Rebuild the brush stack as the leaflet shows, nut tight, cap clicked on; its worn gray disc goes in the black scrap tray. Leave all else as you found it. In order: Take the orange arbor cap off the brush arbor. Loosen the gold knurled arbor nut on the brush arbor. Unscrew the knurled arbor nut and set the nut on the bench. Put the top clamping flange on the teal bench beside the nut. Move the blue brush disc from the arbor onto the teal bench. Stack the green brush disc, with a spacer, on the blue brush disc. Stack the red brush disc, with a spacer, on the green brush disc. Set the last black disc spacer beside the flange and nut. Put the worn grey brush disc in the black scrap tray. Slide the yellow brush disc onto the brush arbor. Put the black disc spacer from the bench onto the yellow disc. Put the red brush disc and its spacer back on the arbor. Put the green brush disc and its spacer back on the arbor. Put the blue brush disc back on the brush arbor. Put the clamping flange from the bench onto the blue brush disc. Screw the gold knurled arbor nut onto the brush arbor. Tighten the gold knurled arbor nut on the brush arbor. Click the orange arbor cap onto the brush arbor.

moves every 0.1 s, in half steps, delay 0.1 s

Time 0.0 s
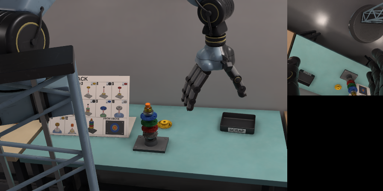C528 R547636497500600500402499482152t500408676i530590678m500590678r470590678e472489539

hold
Ri500503499r500503499
Ri500513494r500513494
Ri500520490r500520490
Ri500528483r500528483
Ri500521485r500521485
Ri500511491r500511491
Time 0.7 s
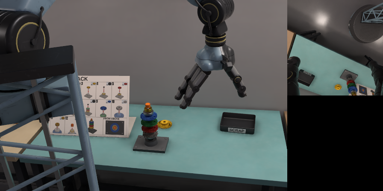C528 R547636497500600500402499482152t500407676i530616665m500590678r470616665e472489539

Ri500505496r500505496
hold
Ri500505496r500505496
Ri500505496r500505496
R500498500
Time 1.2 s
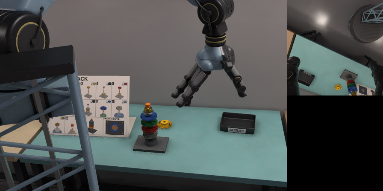C528 R547636497500600500402499482152t500407676i530622660m500590678r470622660e472489539

hold
Re494504499
hold
Re490508497
Re490508498
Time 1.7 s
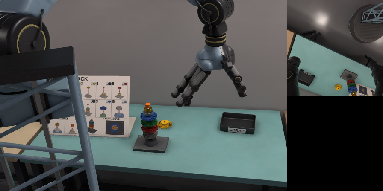C528 R547636498500600500402500482152t500407676i530623659m500590678r470623659e471489538

Re487512496
Re487510496
Re485512496
R498498500e483514496
Re483516496
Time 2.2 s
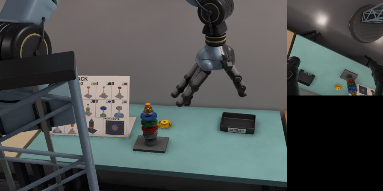C528 R547636498500600500402500482152t500407676i530623659m500590678r470623659e468492537

Re483516494
Re483518492
Re481520493
Re479522493
Re479522493
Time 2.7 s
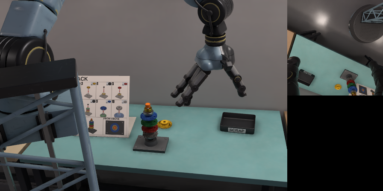C528 R547636497500600500402500482152t500407676i530623659m500590678r470623659e464496536

Re478524491
Re478524491
Re478526491
Re478526491
Re478526491
